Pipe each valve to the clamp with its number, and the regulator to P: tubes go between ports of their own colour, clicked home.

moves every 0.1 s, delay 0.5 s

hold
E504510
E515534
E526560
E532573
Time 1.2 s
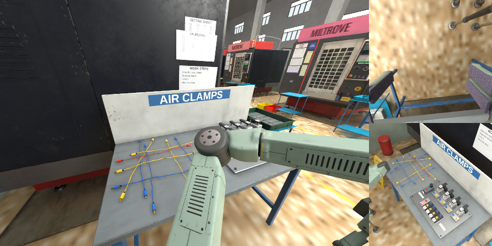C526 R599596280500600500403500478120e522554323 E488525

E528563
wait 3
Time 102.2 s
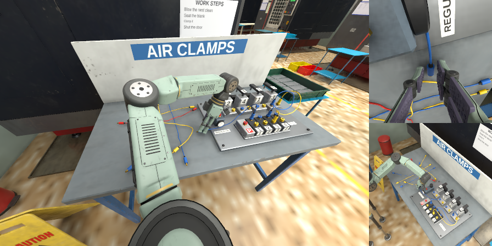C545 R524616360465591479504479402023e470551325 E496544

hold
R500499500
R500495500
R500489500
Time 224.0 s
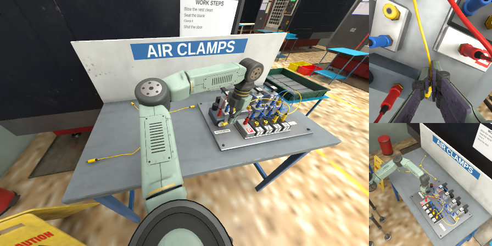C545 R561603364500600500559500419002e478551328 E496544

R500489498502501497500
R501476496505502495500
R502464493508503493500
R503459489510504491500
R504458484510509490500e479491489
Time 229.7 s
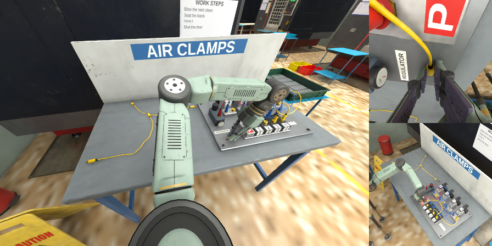C545 R558612344462592491534505406013e493550331 E496544

R500483500
R500481500
R500487500
hold
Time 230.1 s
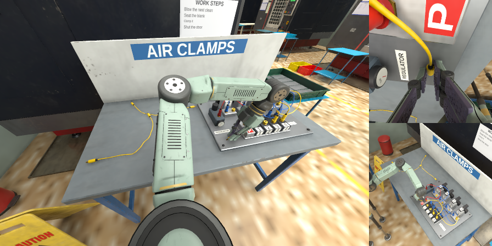C545 R558612344461592491534505406012e493550331 E496544

hold
hold
R502486501504499497500
R504471502508497494500
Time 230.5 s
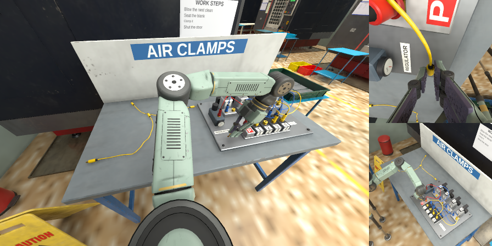C545 R558605344462592491534505406012e493547330 E496544

R507457504512496491500
R510451506514495490500
R515450510518490488500e493475486
R519454514521485486500e497487492
R523461520523482485500e501492495
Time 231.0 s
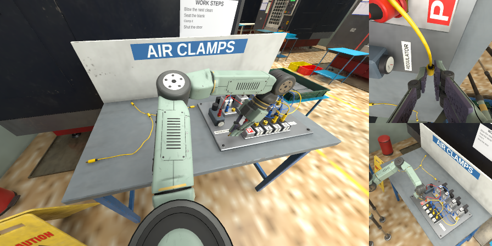C545 R558602344463593492534506406012e493545329 E496544

R527468525524480485500e509498500
R531476531521479486500e519499502
R535483537519478486500e527505505
R537489542518477486500e534510507
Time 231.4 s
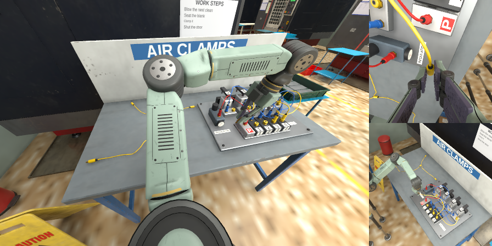C545 R563582347477597510545520413012e489534323 E496544

R536496543517477486500e535510505
R533500547516477484500
R529505549517478482500
R522515546517480481500e516525511
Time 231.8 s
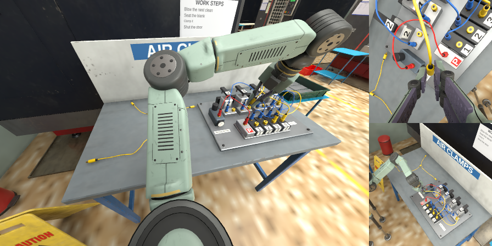C545 R574568357490592537573532439012e493532323 E496544

R516525541516483482500e508532514
R509532526512489487500e499527512
R503533509508495492500
R501528501
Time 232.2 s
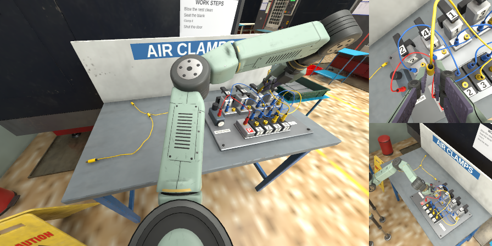C545 R588564376492583555594525476012e507536325 E496544

R500522500
R500511500
hold
hold
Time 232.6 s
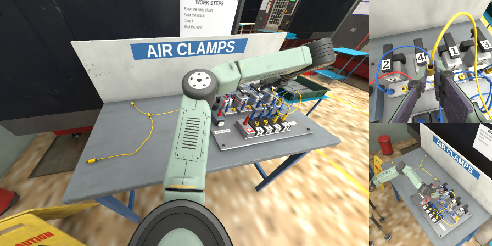C545 R595573392495571570600503503012e512546329 E496544

hold
hold
R492499501
R484499502
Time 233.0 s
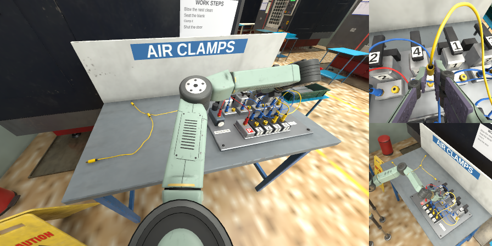C545 R596582392497569573600500504012e509551331 E496544

R485504504
R494512506
R501519505500499500500
R504522502
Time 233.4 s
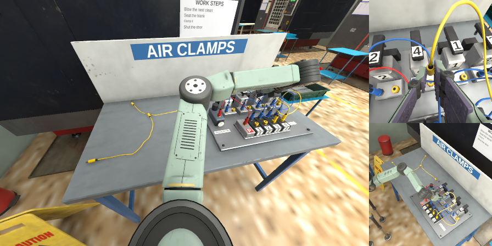C545 R596582392497569572600500504012e509551331 E496544

R506520499
R508517497
R509512494
R508509493
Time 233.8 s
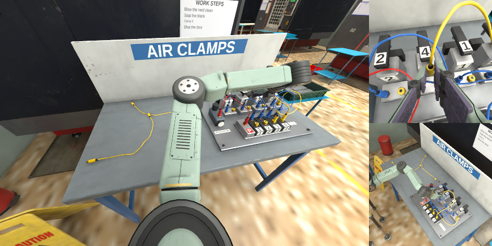C545 R591584394497569572600500504012e505552331 E496544

R506505495
hold
hold
hold
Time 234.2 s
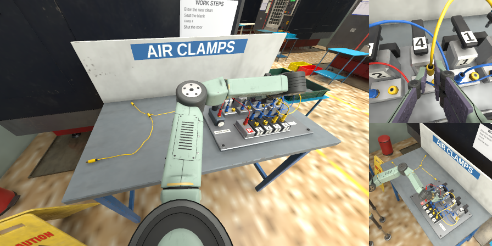C545 R593593394496569573600500505012e507555332 E496544

hold
hold
R500504499
R501507499
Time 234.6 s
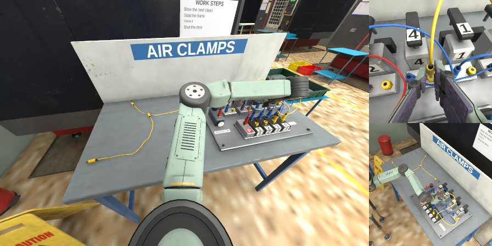C545 R596595392496569572600500505012e509556332 E496544

R501509499
R501509499
R500508501
R500508502
R500509501
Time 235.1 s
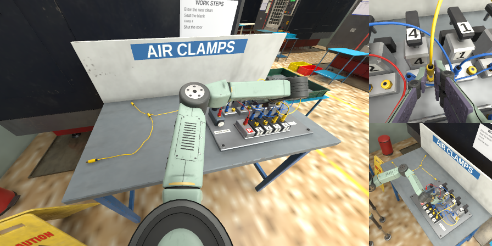C545 R596596392496569572600500505012e509557333 E496544

R500512500
R500515500498500500500
R500518501496501500500
R500516501
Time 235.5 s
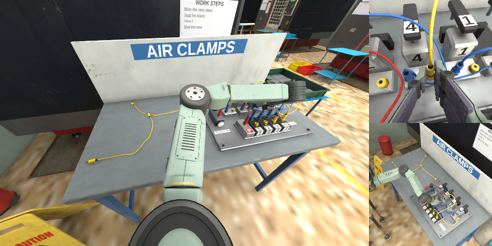C545 R596599392496569572600500505012e509558333 E496544

R500513500
R500507500499500500500
R500501500500500500500
R500500500
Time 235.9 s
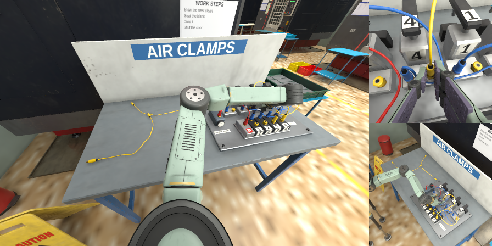C545 R596602392496569572600500505012e509560334 E496544

hold
hold
R500500500500500500510
hold
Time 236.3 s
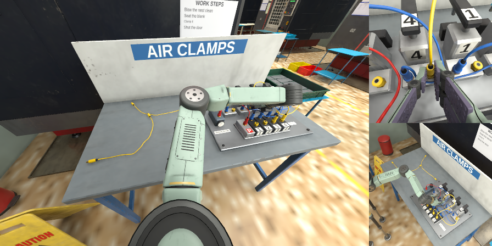C545 R596602392497569573600500505012e509560334 E496544

hold
R500500500
hold
hold
R500494495
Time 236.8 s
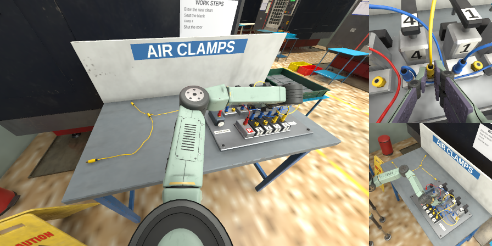C545 R596602392497569572600500505013e509560333 E496544

R500482486
R501469475
R501460465
R501459469
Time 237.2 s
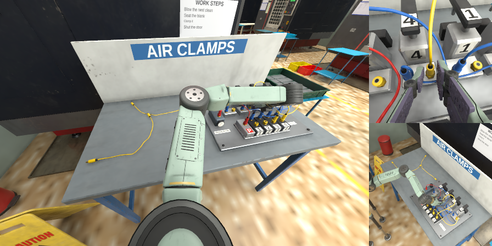C545 R596602392497569572600500505022e509560333 E496544

R501461481
R500464491
R499464494
R498463493
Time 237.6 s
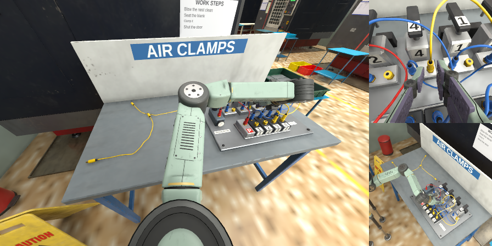C545 R596593384497569572600499505023e508556332 E496544

R497463493
R494466495500501502500
R489467495499503506500
R479476497498505509500
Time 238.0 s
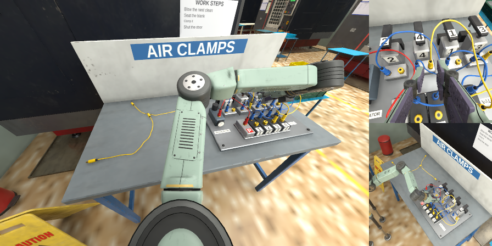C545 R596576377497569572600499505022e508547330 E496544

R469487500497507511500
R462497503497507513500
R459500503496508515500
R458500502495510516500
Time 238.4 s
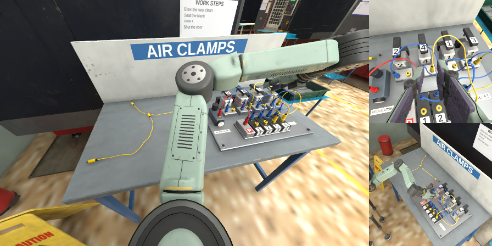C545 R594561374496569572600502504022e509539326 E496544

R456499503494512518500e469498496
R452499503492513520500
R447501504490515522500
R444501504488518524500
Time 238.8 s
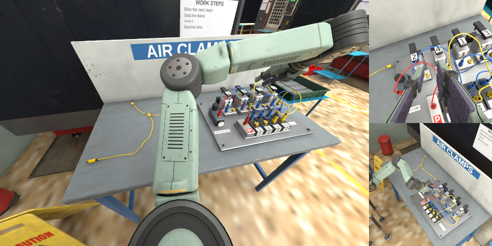C545 R581556374491571570598519493022e500535324 E496544

R439502505485521526500
R439505505483523525500e464503488
R439508506482524524500e465506489
R440512507482525523500e467507488
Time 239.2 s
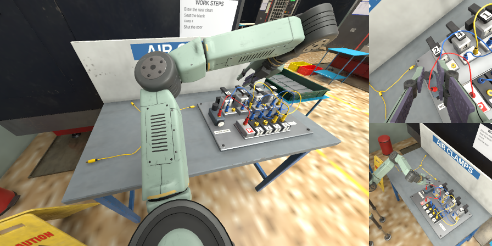C545 R561556375484575565586543472022e486533322 E496544

R442513507481526522500e469508488
R441517507480527520522
R441520508479527518500
R440523508479528516500
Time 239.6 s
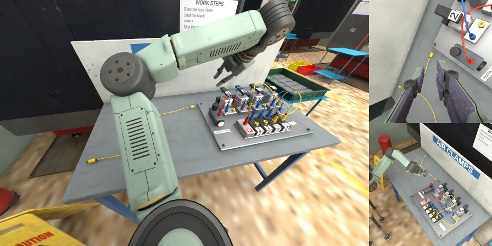C545 R535557377475580554553558438022e470532317 E496544

R440526508479528514500
R440529509480528512500
R441531509481527510500
R444532508482525508500
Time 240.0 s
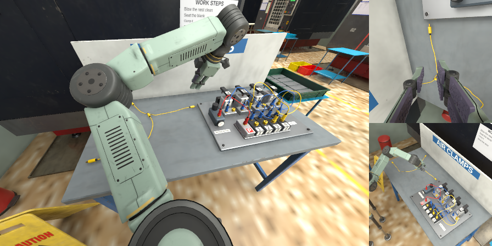C545 R510563379468585541507546411026e456536311 E496544

R445534508484524506500e479522490
R450535508487521504500
R459535506490516503500
R471531504493512503500
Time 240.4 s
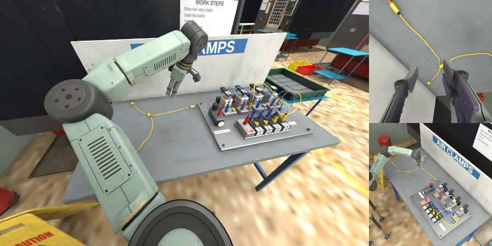C545 R484575383466590528463514408044e444542305 E496544

R484526502495508501500
R493517501497505501500
hold
R500501500
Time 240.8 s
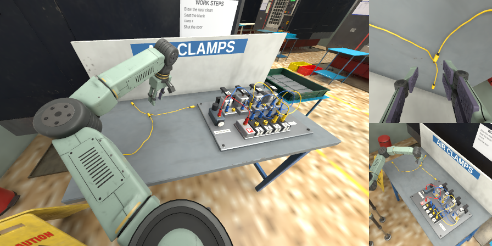C545 R462590386467593519435492425044e435551300 E496544

hold
hold
R494507503504504504476
R488514506507509509500
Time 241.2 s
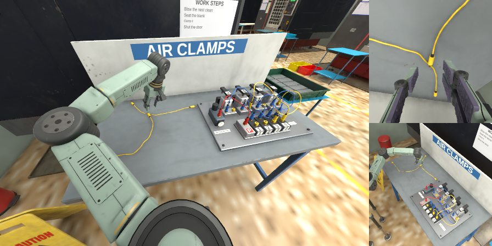C545 R455600387467593516427486433045e432556299 E496544

R486521506508514511500
R489524505508516511500
R492524504505511507500
R494522504502506503500
R496517503
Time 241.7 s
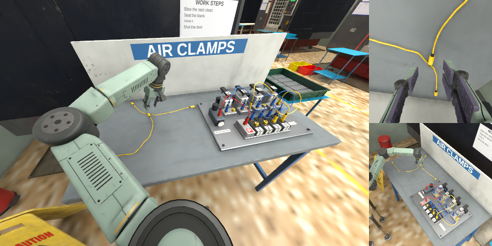C545 R454601387465592519426485434044e431557298 E496544

R498513501
R499507501
R500504501500500500479
Re500504501
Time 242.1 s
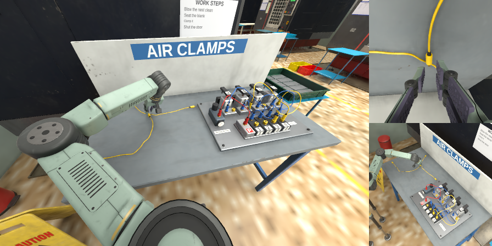C545 R449610389458584535417480447021e426560292 E496544

hold
hold
hold
hold
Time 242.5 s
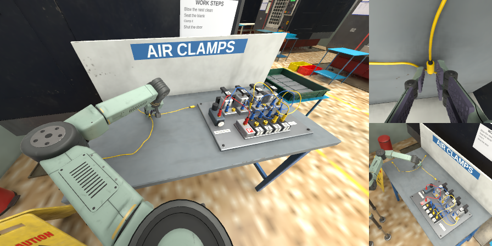C545 R448616390458583536416480449020e425563292 E496544

R500499500
R500495500
R500489500
R500483500
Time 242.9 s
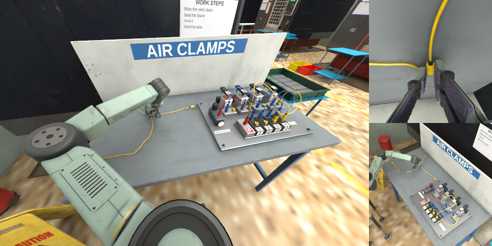C545 R448616390458583536416480449013e425563292 E496544

R499481500
R499487499
R500495500
hold
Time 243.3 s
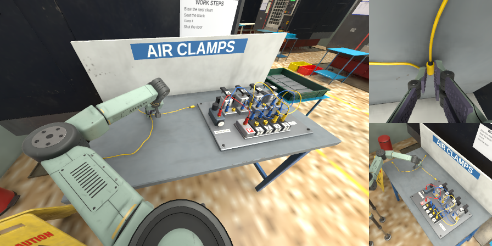C545 R448615390458583536416480449012e425563292 E496544

hold
R500486495498492494500
R500471490496484486500
R499458485494477479500
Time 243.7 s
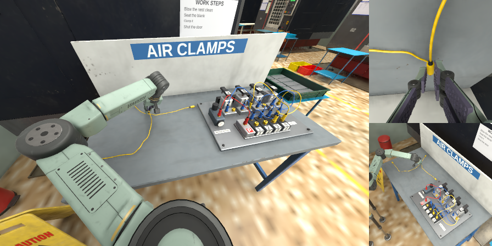C545 R448609390458583536416480449012e426560292 E496544

R499454483493472476500
R500456483494466478500e510479504
R501465485495463482500e511477504
R501472488497461486500
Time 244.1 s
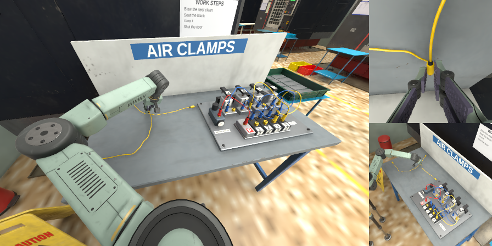C545 R448607390459585533418482445012e426559292 E496544

R502477489498460488500
R503481489498460489500
R505483488498461489500
R509485488498460490500
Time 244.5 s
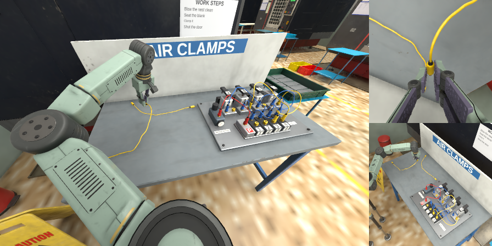C545 R448589383479597514443499418012e429552293 E496544

R513487489499460491500
R518490490499460491500
R521493491499460490500
R524496492499459490500
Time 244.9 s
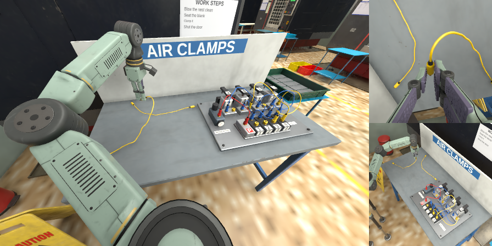C545 R449578378494600502498502400012e431547294 E496544

R527498492499459490500
R531499490499460490500e491500484
R537499488499461490500e491500483
R548500485499467489500
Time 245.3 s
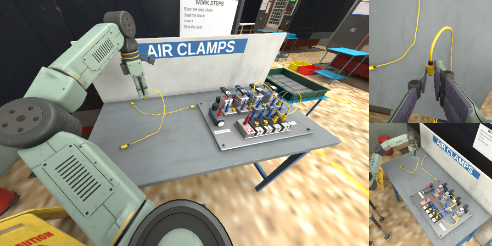C545 R454572373508600501554497416012e430544290 E496544

R560501481499474487500e494503491
R565502479499482487500
R565503478499487487500
R566503477500489487500e498511506
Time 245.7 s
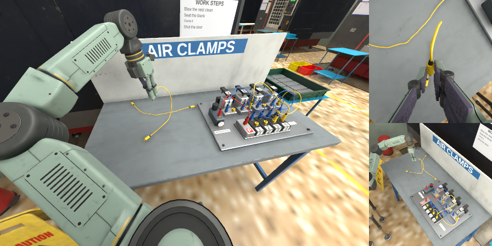C545 R466571369519598509591486461012e427543284 E496544

R565502477501490488500e499513510
R565502477505491489500e502503506
R566502477508491491500e505493504
R565501477510491492500e509495513
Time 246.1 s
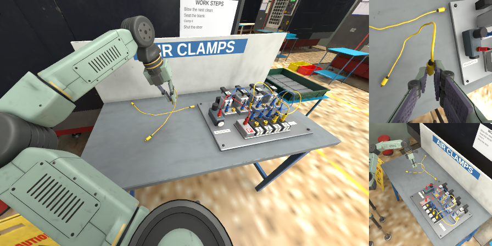C545 R489572362530594517595470499012e425543280 E496544

R565501478511492492500e514503528
R566501481513492493500e524503540
R567502483515492496500e539496550
R567502488521492503500e562476553
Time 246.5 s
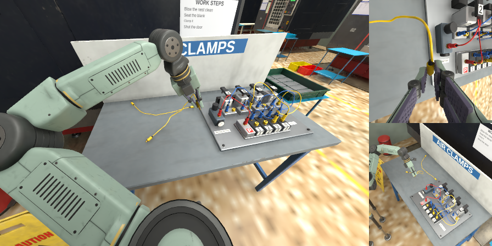C545 R517573353542587525588454512012e425545282 E496544

R567501492527492510500e586448541
R560500497528492513500e596447530
R549498503525493513500e592475529
R546499508523494514500e592499532
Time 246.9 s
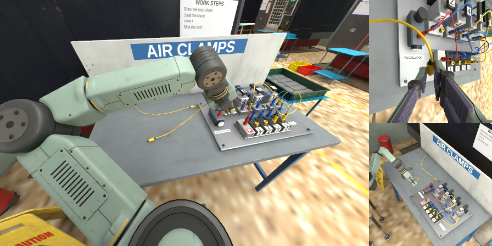C545 R545574344546577544581443515012e432544292 E496544

R549501518518495519500e591517530
R553503527513496524500e589530526
R544508531505497524500e569530517
R531512530499498521500e548520506
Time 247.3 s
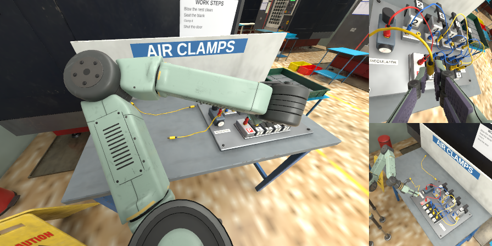C545 R572575340531562572586449506012e464528310 E496544

R516513522496499516500
R508514513496500512500
R503510506497500507500
hold
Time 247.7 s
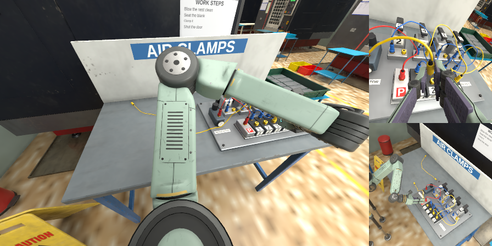C545 R593575347511547588596473502012e502533323 E496544

hold
hold
R500500501
hold
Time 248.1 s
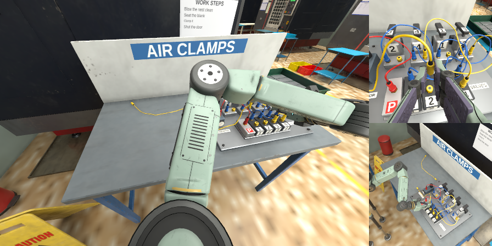C545 R602580356497551586600498505012e517539325 E496544

R500500502
hold
hold
hold
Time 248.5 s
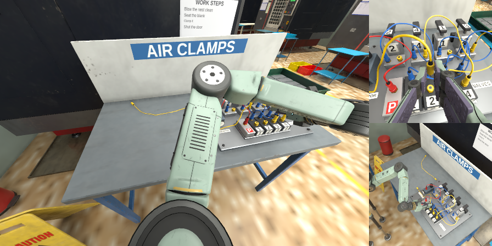C545 R602581357496552586600500505012e517539325 E496544

R500500491501500500500
R500501484502500500500
R501504486
R500509494
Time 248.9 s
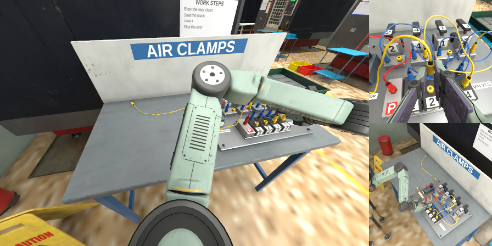C545 R602581357496552586600500505012e517539325 E496544

R500517504
R500523509
R500525508
R500523504
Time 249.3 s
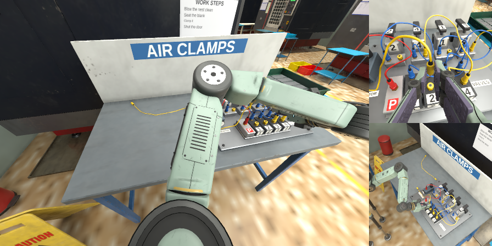C545 R603581354496550586600500505012e518539324 E496544

R500519502
R500513503
R499509503
R499507503
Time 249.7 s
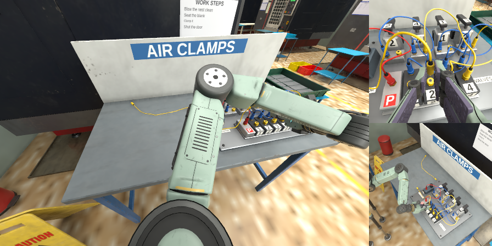C545 R603588354496550586600500505012e520542326 E496544

R500509501
R500511500499500501500
R500515500497500501500
R500517500496500500500
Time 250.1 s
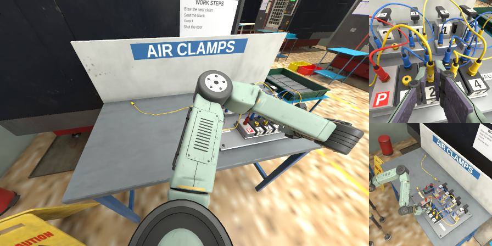C545 R603596356496550586600500505012e520546327 E496544

R500516501
R500511501
R500504501498500501500
R500498500499500501500
